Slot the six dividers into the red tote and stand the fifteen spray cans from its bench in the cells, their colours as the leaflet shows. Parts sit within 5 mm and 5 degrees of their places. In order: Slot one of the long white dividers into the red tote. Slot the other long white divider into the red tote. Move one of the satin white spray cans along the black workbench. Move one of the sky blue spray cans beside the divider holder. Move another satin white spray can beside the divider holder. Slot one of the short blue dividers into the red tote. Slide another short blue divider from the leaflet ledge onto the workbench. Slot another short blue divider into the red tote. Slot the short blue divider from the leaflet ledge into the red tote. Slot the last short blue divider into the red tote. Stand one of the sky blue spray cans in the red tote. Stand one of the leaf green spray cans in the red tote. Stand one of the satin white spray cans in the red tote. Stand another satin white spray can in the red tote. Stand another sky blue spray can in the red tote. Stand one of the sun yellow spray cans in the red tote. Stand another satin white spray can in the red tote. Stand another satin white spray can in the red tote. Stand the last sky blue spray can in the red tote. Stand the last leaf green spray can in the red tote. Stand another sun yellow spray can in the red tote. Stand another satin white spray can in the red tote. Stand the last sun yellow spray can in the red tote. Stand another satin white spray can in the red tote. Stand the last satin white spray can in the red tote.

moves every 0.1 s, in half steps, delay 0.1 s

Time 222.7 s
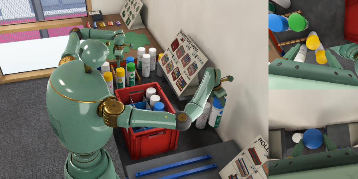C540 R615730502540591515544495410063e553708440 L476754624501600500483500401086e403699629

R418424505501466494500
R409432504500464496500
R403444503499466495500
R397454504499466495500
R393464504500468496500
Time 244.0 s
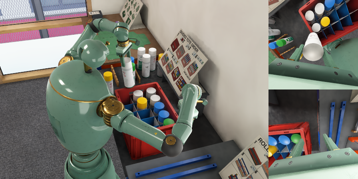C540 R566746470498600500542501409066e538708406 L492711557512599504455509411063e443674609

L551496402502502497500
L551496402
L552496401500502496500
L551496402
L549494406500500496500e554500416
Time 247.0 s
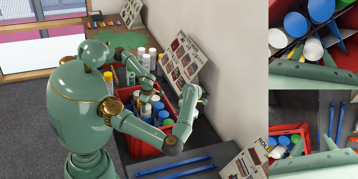C540 R567747470498600500542501409066e538708406 L520768519501600500453500412063e478707578

L498516499
L498508499
hold
hold
L500496500
hold
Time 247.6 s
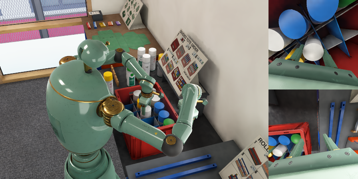C540 R567747470498600500542501409066e538708406 L520770519501600500453500412063e478709578

hold
hold
L498500499500500500510
L498500499500500500504
L498498499
L497480501
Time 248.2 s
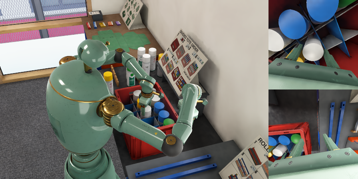C540 R567746470498600500542501409066e538708406 L520770519500600500453500412067e478709578

L499456502
L498438508500498500500
L495430516500496500500
L490448548501488498500
L484478581502478497503
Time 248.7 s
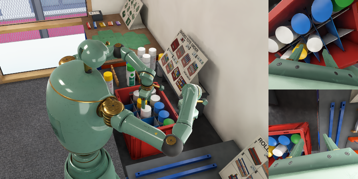C540 R567746470498600500542501409066e538708406 L519756524502600500457501410067e476699583

L482496601500472496500
L481500607500470496500
L480500604502470497500
L478500603502472497503e443508569
L480500604502472497500
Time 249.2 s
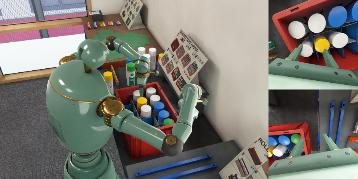C540 R567746470498600500542501409066e538708406 L514755549506600501479503402073e465699600

L480500604502472497500
L480500604503472495500
L480500604503470495503
L480500604502470497500
L480498604502472497500
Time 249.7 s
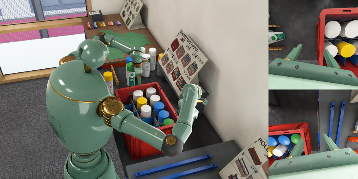C540 R567746470498600500542501409066e538708406 L509755581510599505509504401076e444701618

L481498603503472495500
L481498603501472494503
L480500604500472496500
L480500604502472497500
L480498604503472495500
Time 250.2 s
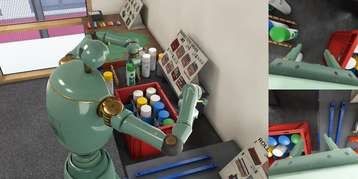C540 R567746470498600500542501409066e538708406 L504755609512599508535503407079e428702625

L480498604503472495503
L480498604503470495500
L481498603503470495500
L481498603503472495500
L480498604501472494503
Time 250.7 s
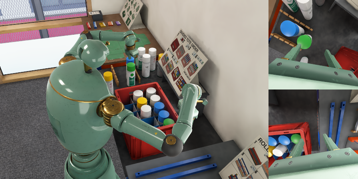C540 R567746470498600500542501409066e538708406 L499755635514598513557503418082e420704628

L480498604501472494500
L480498600502472497500
L483498583502478497500
L488498560502484497500
L494498534504490498500
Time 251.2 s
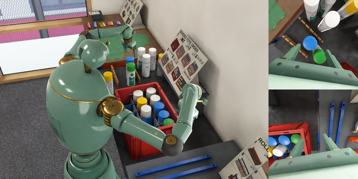C540 R567746470498600500542501409066e538708406 L494755662514598517576500435085e418705628

L498498511503496499500
hold
hold
L500522500
L499546502
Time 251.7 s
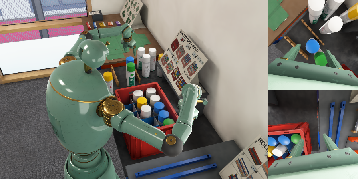C540 R567746470498600500542501409066e538708406 L494757663514597518577501436085e419706628

L498564503
L498568503501500498500
L499556502
L497538501501500498460
L498518499500500500460
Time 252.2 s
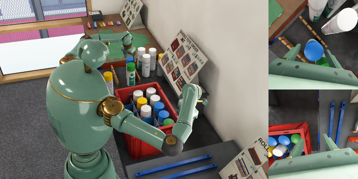C540 R567746470498600500542501409066e538708406 L494771664515597518577500436084e418712628

L498506499500500500460
L498506499500500500490
L497504501500500500490
L499504502500500500490
hold
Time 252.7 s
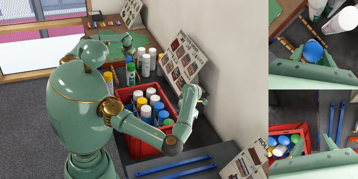C540 R567746470498600500542501409066e538708406 L494772664515597519577500436063e418714628

hold
hold
L496478502500504500500
L495446501499508502500
L497410501500514500500
L499388497503520499500
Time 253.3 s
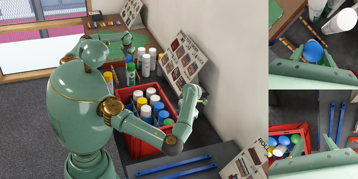C540 R567746471498600500542501409066e538708406 L493765664514597518574501433063e418709628

L501380498503526499500
L503384499503528499500
L502386497503526499500
L503386490503528499500
L506388474503532499500
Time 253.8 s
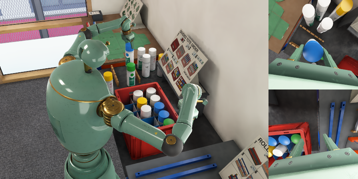C540 R567746470498600500542501409066e538708406 L494735664518597515556503417063e419694626

L508398456503534499500
L511418434503536499500
L514436418501538498500
L515456404501538498500
L517468394503538499500
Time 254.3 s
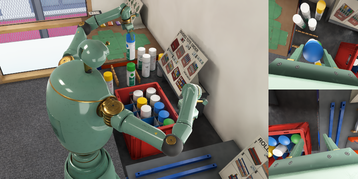C540 R567746470498600500542501409066e538708406 L496715650522597511529504405063e419685624

L517482389503536499500
L516490386501534498500
L516494386501534498500
L516494386501534498500
L517496385501532498500
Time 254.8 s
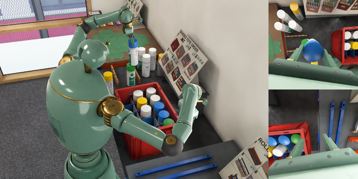C540 R567746470498600500542501409066e538708406 L501711618526596505493507400063e420683623

L516496386501532498500
L516496386503534499500
L516496386503534499500
L514496385501532498500
L514496385502532497500
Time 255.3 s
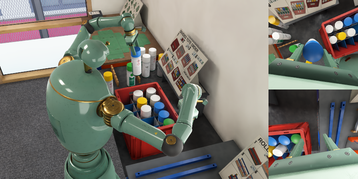C540 R567746470498600500542501409066e538708406 L506710588528596499464509407063e430681619

L516496386502534497500
L516496386503534499500
L514496385503532499500
L514496385502532497500
L514496385502534497500
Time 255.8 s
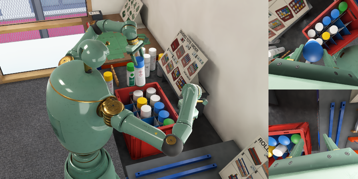C540 R567746470498600500542501409066e538708406 L509710561528596493440512421063e443678611

L516496386501534498500
L516496386501532498500
L516496386502532497500
L514496385502534497500
L513496387501534498500
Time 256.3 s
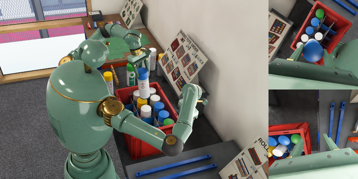C540 R567746470498600500542501409066e538708406 L514710528526596486417515446063e462675591

L514496390501532498500
L514496394502530497500
L509496417502522497500
L507496446501514498500
L504498474498508499500
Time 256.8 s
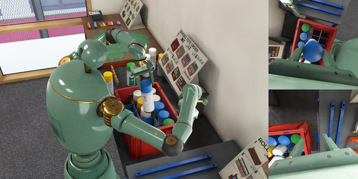C540 R567747470498600500542501409066e538708406 L517710502523596482406516469063e470673572

hold
L497498501
hold
hold
hold
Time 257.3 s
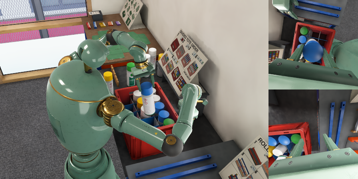C540 R567746470498600500542501409066e538708406 L517710500522596481406516471063e471673572

L501512494504500498500
L503530488505500499500
L502546489
L499556497e519538504
L499564502e516542512
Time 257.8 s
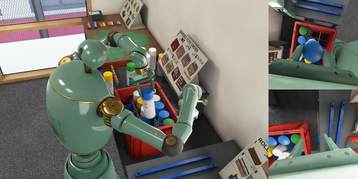C540 R567747470498600500542501409066e538708406 L518720498523596483406518471063e473678571

L497566501e513536510
L496560500e512534507
L499556502501500503500
L513562505498500511500
L525572508495500516500
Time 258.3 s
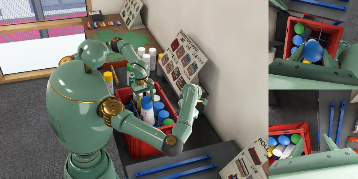C540 R567746470498600500542501409066e538708406 L520738499519597482405514471063e477689573

L529580510494500518500
L525582508495500516500
L513586505497500510500
L503582502
L497562501
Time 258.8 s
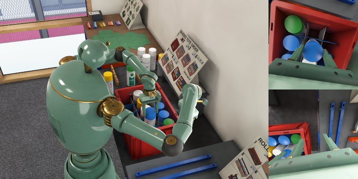C540 R567746470498600500542501409066e538708406 L525762500508597479404502471063e480705572

L497542501
L497528501
L497520501
L497508501
hold
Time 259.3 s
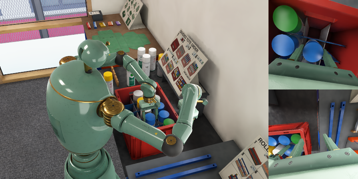C540 R567746470498600500542501409066e538708406 L525770500508597479404502471063e480709572

hold
L500496500500500500500
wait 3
L498500499500500500510
L498500499500500500503
L497498501
L497478501
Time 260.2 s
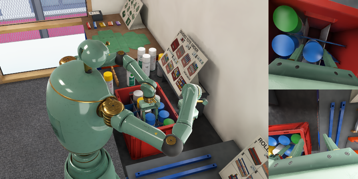C540 R567746470498600500542501409066e538708406 L525770500508597479404502471063e480709572

L499454502502500501500
L497436510503498502500
L494430522503496502500
L488452556506494506500
L481482591513490510504
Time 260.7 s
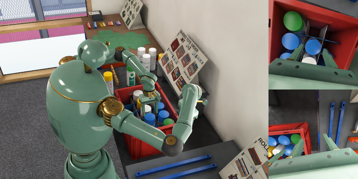C540 R567746470498600500542501409066e538708406 L524756504508598481405502469066e478699575

L477498610516488512500
L477502614516488512500
L475502613516488512500
L475502613516488512503
L475500613516488512500
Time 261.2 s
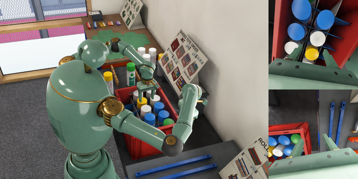C540 R567746470498600500542501409066e538708406 L519755530500600493408498460070e472694588

L475500613516486512500
L475500613518486513500
L475502613518488513504
L477500614516488512500
L476500616517488510500
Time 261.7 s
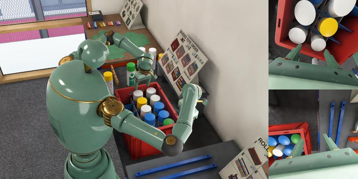C540 R567746470498600500542501409066e538708406 L512755564489599509415495448077e460687602

L474500615517488510500
L475500613516488512503
L475500613518486513500
L475498613519486511500e478496517
L475498613517488510500
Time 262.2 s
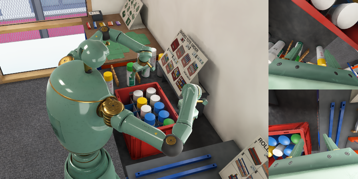C540 R567746470498600500542501409066e538708406 L507755591478596519422495438080e454684606

L474500615516488512503
L474500615518488513500
L475498613518488513500
L476498611517488510500
L475498609517488510503e501520505
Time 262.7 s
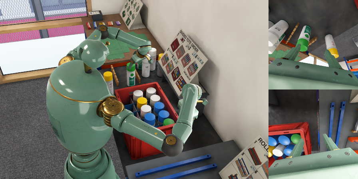C540 R567746470498600500542501409066e538708406 L500755624464588530431497428083e450685609

L478498592515490509500e502526508
L483498569512492507500e504520505
L491498539e503512502
L496500514503500502500e501510503
Le499504502
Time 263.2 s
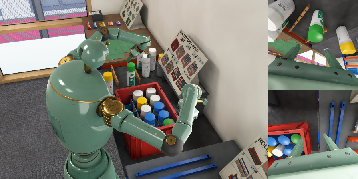C540 R567747470498600500542501409066e538708406 L496754642457583535436500423086e451689611

hold
hold
hold
L498522499
L499546497
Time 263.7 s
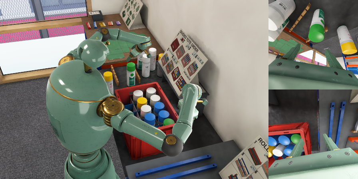C540 R567746470498600500542501409066e538708406 L496755642457583536436500423086e451689611

L498564496
L498568496501500498500
L498556496
L499536497501500498460
L501518498500500500460
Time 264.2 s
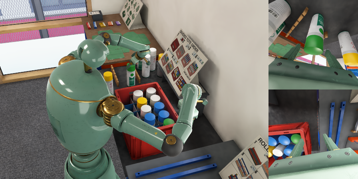C540 R567746470498600500542501409066e538708406 L495771642457583536436501423078e452699612

L500508500500500500460
L498504499500500500490
L497504501500500500490
L499504502498500499490
hold
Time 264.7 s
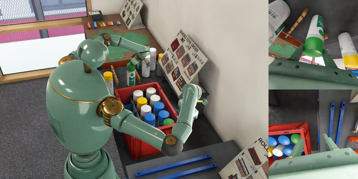C540 R566746470498600500542501409066e538708406 L495772641457583536436501423063e453700612

hold
hold
L497476501
L497444501
L498410499
L501392494
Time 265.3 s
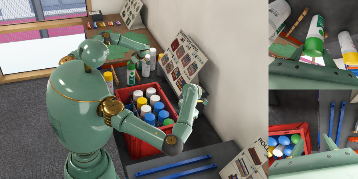C540 R567746471498600500542501409066e538708406 L495765642457583536436500423063e451693612

L504384486500496500500
L503388479500490500500
L504392463501484498500
L506396450501480498500
L508404435499474497500
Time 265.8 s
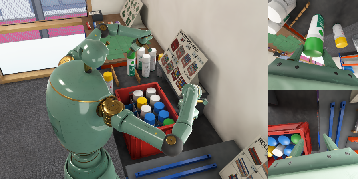C540 R567746470498600500542501409066e538708406 L496736635455584531443500418063e451676604

L510416424499468497500
L511428414499466497500
L511440407498464499500
L512452405498462499500
L512462405499460497500
